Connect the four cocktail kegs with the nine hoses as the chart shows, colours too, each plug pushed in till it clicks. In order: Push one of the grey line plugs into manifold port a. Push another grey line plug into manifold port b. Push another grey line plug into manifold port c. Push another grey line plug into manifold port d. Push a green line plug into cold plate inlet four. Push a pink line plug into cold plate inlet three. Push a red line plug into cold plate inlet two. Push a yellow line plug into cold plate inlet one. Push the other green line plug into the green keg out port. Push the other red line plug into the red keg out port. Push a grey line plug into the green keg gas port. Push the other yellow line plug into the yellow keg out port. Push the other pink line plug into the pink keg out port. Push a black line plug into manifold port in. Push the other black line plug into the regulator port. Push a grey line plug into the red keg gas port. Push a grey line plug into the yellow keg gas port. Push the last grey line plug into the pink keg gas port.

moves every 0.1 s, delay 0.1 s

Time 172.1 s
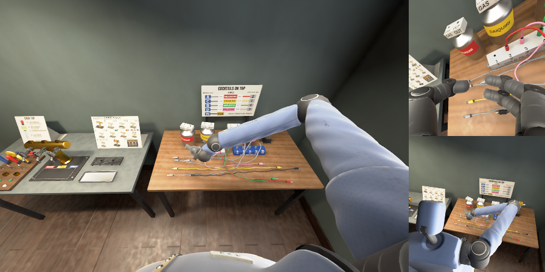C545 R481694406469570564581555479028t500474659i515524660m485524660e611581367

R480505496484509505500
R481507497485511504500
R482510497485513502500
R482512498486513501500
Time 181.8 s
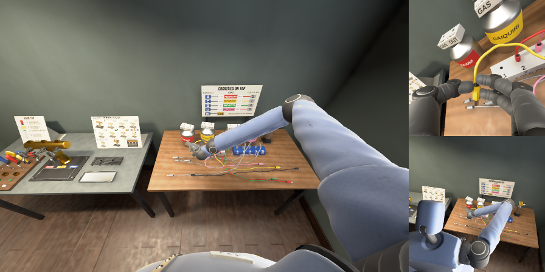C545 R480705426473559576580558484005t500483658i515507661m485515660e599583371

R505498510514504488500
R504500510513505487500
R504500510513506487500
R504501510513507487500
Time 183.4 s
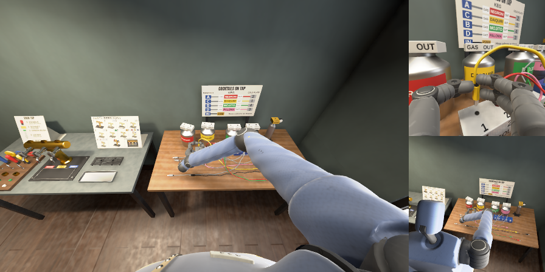C545 R491717446541504591591507459005t500483658i515507661m485515661e554622363

R500504501500500501500
Rt500515491m500486492
Rt500512494i500488493m500489494
hold
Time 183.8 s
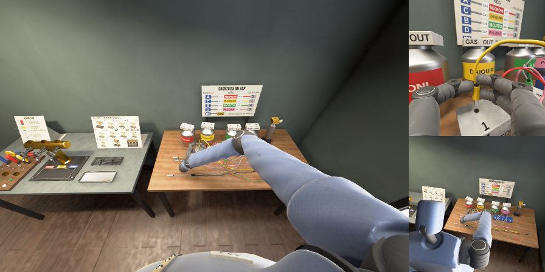C545 R492721448542503591591507458005t500483658i515507661m485515661e552624362

hold
hold
hold
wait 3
R498502497500500498500
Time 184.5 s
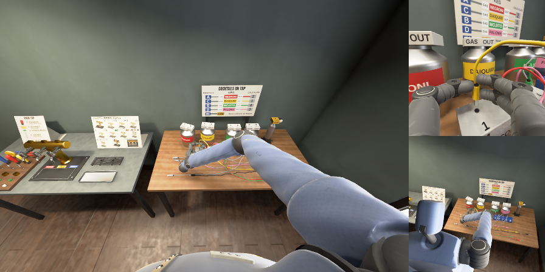C545 R492721448541504591591507458006t500483658i515507661m485515661e552624362

R498505497499500497500
R498506497
R499505498
R499505498
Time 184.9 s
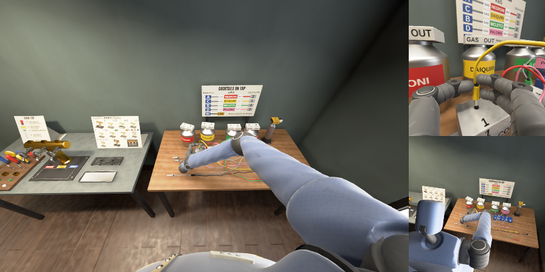C545 R492723447542503591591505458006t500483658i515507661m485515661e551626361

R500505498
R500506498
R499507498
R498507498t500514492i500487492m500488493
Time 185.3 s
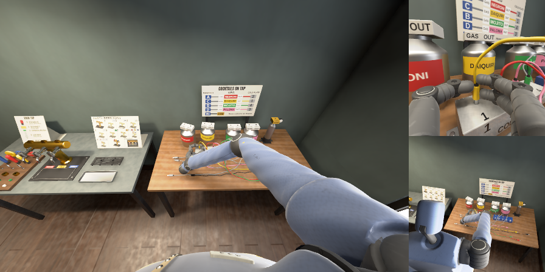C545 R492725447542503591591505458006t500483658i515507661m485515661e549628360

R499508499t500516491i500485491m500486493
R499509499t500517490i500484490m500485492
R498510498
R499507498
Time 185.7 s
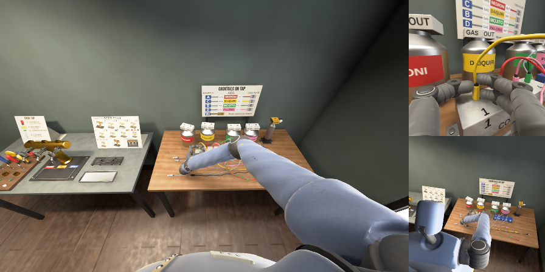C545 R492728448542503591591505458005t500483658i515507661m485515661e548630359

R499506498
R499502498
R499498498
hold
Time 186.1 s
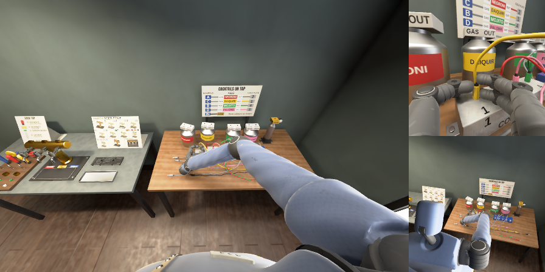C544 R492728448542504591591504458005t500483658i515507661m485515661e548630359

R499498498
hold
hold
R498498498t500515492i500487492m500487493
R498498497t500505496i500499495m500496496
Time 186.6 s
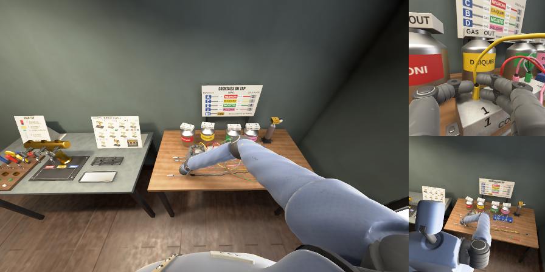C545 R492728447542504591591504458005t500483658i515507661m485515661e548629359

Rt500495500i500511499m500505499
R498498496t500491501i500515499m500509499
R494496488t500490501i500516499m500509500
R489494478t500493501i500510500m500508500
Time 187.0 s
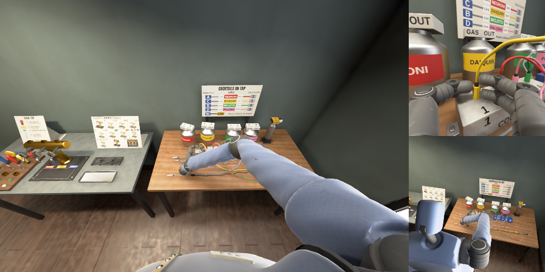C545 R491728446541503591591505458015t500480658i515515660m485519660e548629358

R485492468t500498500m500503500
R481491461i500501500m500500499
R478490455m500499500
R478487453500500500500i500499500
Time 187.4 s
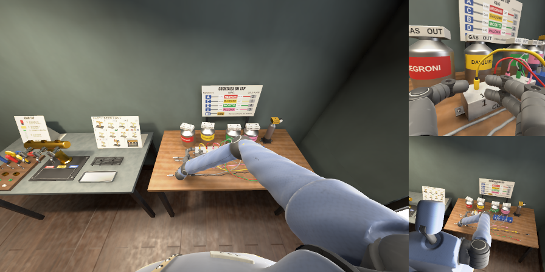C545 R485725433541504591591505459029t500474659i515525660m485526660e549630358

R480479456500497505500e506494504
R483469462499494511500e516480513
R488458471497492516500e527469519
R493451479496491520500e536461521
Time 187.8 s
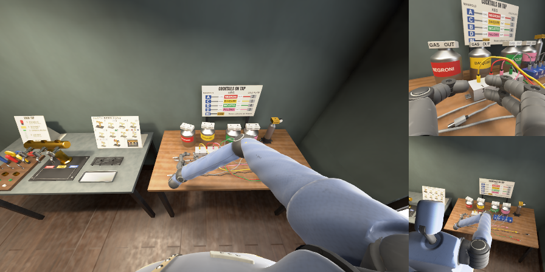C545 R477716415536509593592512463028t500474659i515524660m485525660e554626361

R502447487495492523500e545455520
R512448491494493526500e554452517
R528460496493494528500e565451511
R542474499492496529500
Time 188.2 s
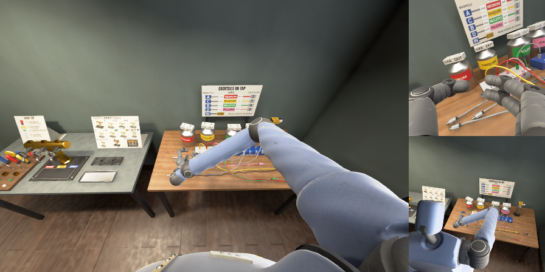C545 R477696408518527595587540472028t500474659i515524660m485525660e573607369

R549487501491499529500
R548496503490501529500
R544502503489503528500
R540503502489504526500
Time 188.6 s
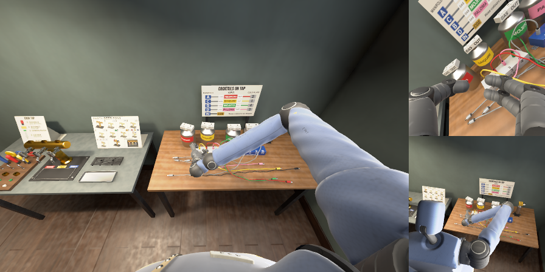C545 R496690408500543590564569467028t500474659i515524660m485525660e602589369

R536504500489506523500
R532503499489507520500
R533504499490507519500
R534503499490509520500e556522452
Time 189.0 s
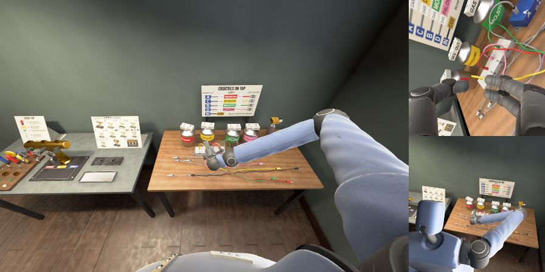C545 R511692408491557582534579449028t500474659i515524660m485525660e632594354

R534504499488512521500e549519453
R537505498486514521500e543513456
R538504498486516521500e535504463
R538505497486519520500e529500470
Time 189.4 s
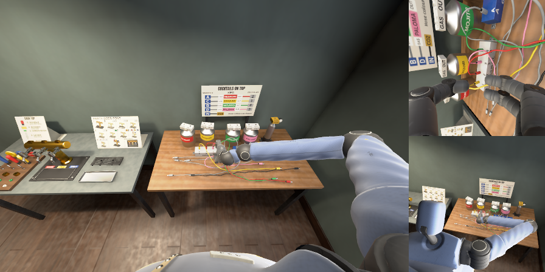C545 R526695408485567573499574432028t500474659i515524660m485525660e652602335

R537505496486520519500e523496476
R536505496486522517500
R536505495486523516500
R535505495487524515500
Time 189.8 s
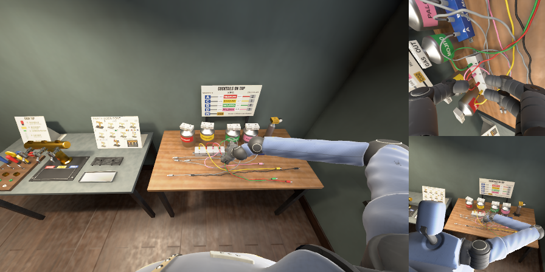C545 R542698407485577562458552426028t500474659i515524660m485525660e663601324

R534505495487525514500
R533505495488526513500
R533505495488526512500e508493492
R534506494489527510500e508493493
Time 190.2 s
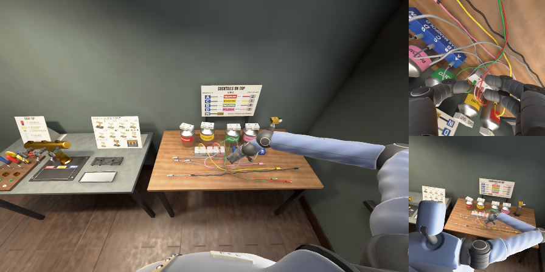C545 R558701405488585552424526441028t500474659i515524660m485525660e668600318

R533505493489528509500e507494494
R533505493490528509500
R533505493490528509500
R533506491491529508500
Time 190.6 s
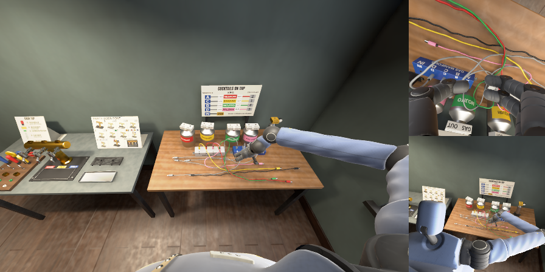C545 R573704402494591541403505475028t500474659i515524660m485525660e672597314

R533506491491529507500
R533507490492529506500
R533507490492530506500
R533507488492530505500e506497492
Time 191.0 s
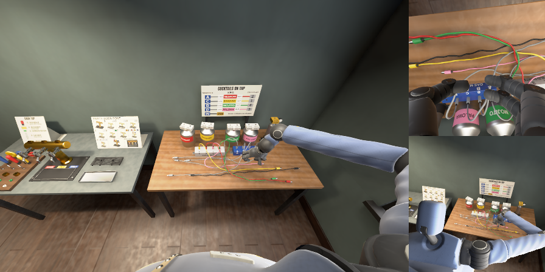C545 R588708398499595531402492519028t500474659i515524660m485525660e675596310

R534506488493530505500e506495492
R534507486493530505500e507497489
R534508485493530504500e508497488
R533509484494530504500
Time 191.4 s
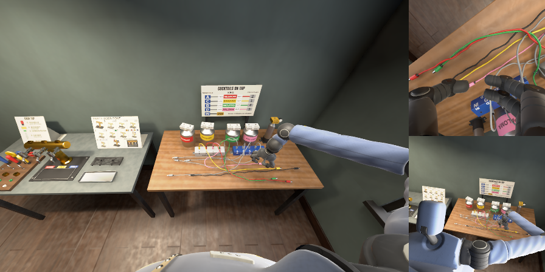C545 R604711393502598520422489561028t500474659i515524660m485525660e678594305

R534510483494530504500
R534512482494530503500
R534515483494530503500
R530521485495529503500
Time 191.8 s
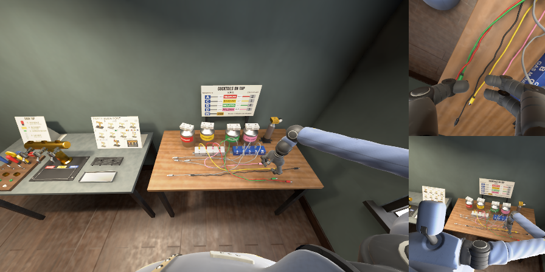C545 R619717386503600509458493590028t500474659i515524660m485525660e681593299

R525527487495528503500
R515528492496522502500
R505526497498514501500
R500517499500507500500e495507506
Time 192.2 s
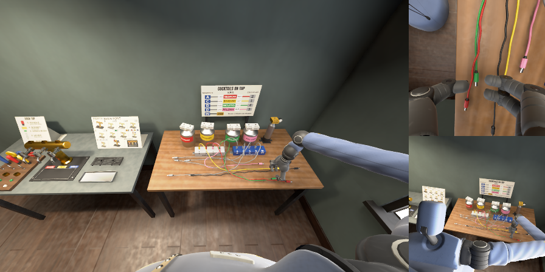C544 R630728381500600501497499600028t500474659i515524660m485525660e682596296

Re498501503
hold
R499498497500500500500
hold
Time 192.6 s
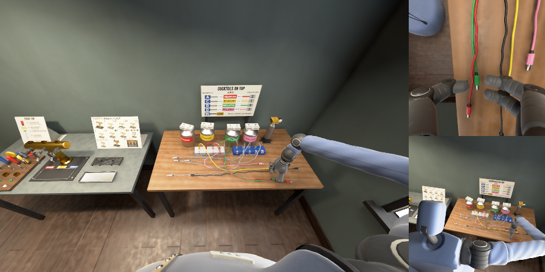C545 R630733381500600500503500600028t500474659i515524660m485525660e681598297

hold
hold
hold
R499498500
hold
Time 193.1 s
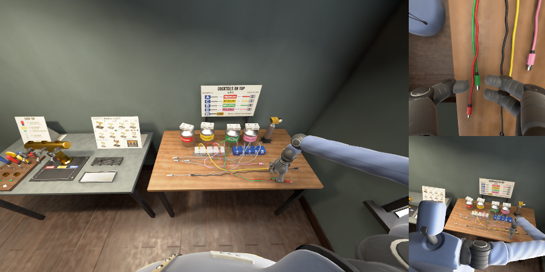C545 R630733381500600500503500600028t500474659i515524660m485525660e681598297

hold
R497507500500497499500
R496516502500493499500
R496519502500492500500
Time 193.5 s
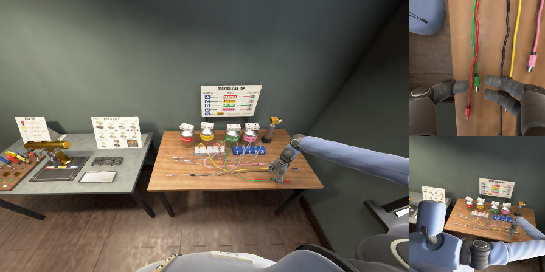C544 R629736381500600500500500600028t500474659i515524660m485525660e680599298

R498518502500492500500
R499515500501493500500
R499510500501495500500
R499504506
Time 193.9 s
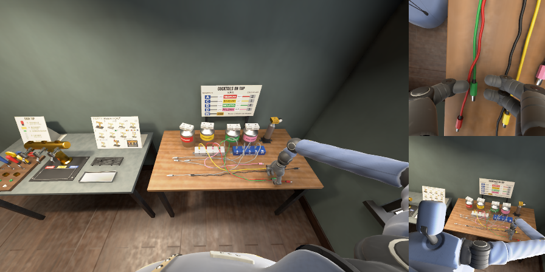C545 R629744382500600500489500599028t500474659i515524660m485525660e678603300

R497500513
R497499517
R497498516
R498492508
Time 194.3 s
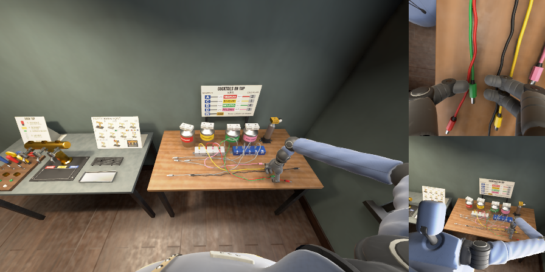C545 R628745387500600500488500599028t500474659i515524660m485525660e675606304

R499486500
R500484495
R500485494
R499491497
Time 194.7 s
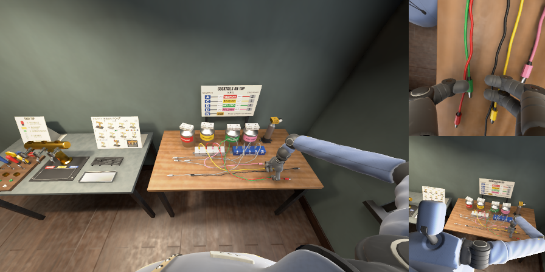C545 R628740388500600500488500599028t500474659i515524660m485525660e675604304

R499496499
hold
hold
hold
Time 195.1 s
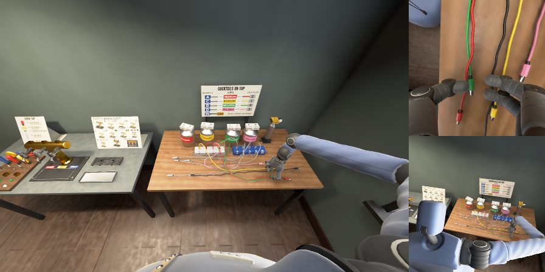C545 R628739388500600500488500599028t500474659i515524660m485525660e676603303

hold
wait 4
R499509494500496500500
R499518490500492500500e498505501
R499519492500493500500
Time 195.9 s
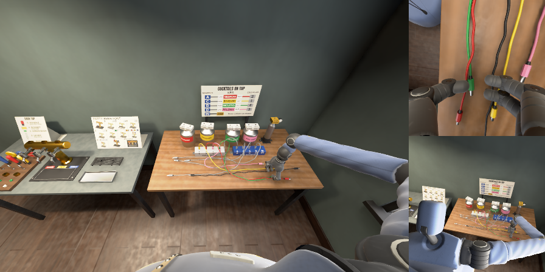C545 R628741387500600500486500599028t500474659i515524660m485525660e676604303

R499513497500495500500
R499508498500497500500
hold
hold
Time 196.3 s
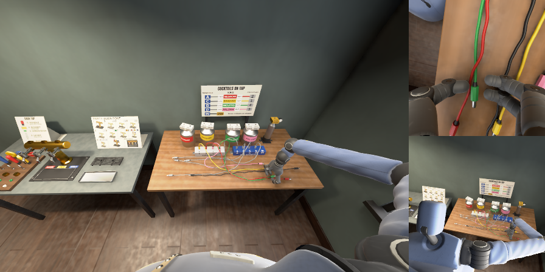C545 R628747385500600500477500597027t500474658i515524660m485524660e675605304

hold
Ri500501501m500500501
hold
hold
Rt500505500i500495500m500495500
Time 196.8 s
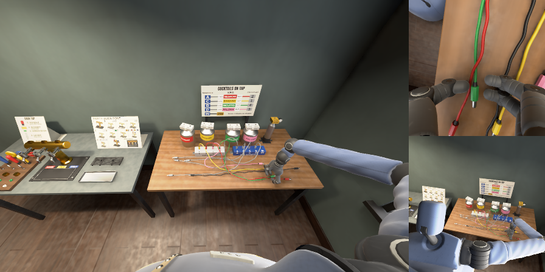C545 R628747386500600500477500597027t500474658i515524660m485524660e675605304

hold
Rm500495500
Rt500503500i500495500m500495500
Ri500496500m500495500
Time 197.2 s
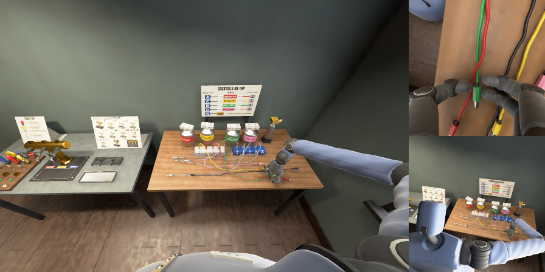C545 R628747386500600500477500597018t500479658i515519660m485520660e675605304

Rt500503500i500496500
Rt500503500i500496500m500501500
Rt500504500i500496500
Rt500504500i500496500
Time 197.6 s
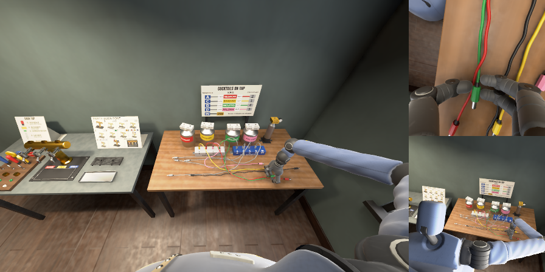C545 R629747386500600500477500597013t500481658i515514660m485517660e675605304

Rt500504500i500496500
Rt500505500i500495500
Rt500499500i500495500
Rt500499500i500495500
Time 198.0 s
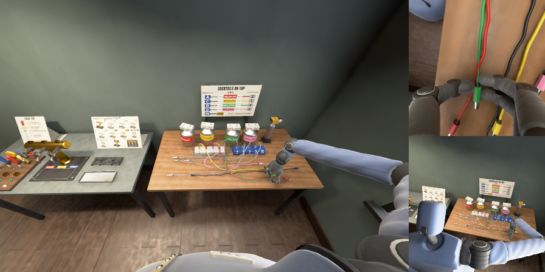C545 R629747386500600500477500597010t500483659i515512660m485519660e675605304

Rt500503498i500497498m500498499
Rt500510495i500493496m500493497
Rt500516491i500489493m500488494
R499496499t500517490i500488493m500487494
